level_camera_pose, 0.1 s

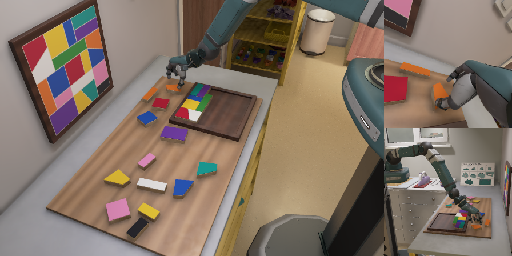R -68 684 1050, -22 97 3, -61 -16 78, 34, tips 15 13 124, 15 81 125, 6 44 74. Base. Camera 746, 0 66 75, 100 0 0
R483671513478597503439484578034t500500500i500500500m500500500 B500500500

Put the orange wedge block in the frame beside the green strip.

R483672513466594495456489589035i500501500
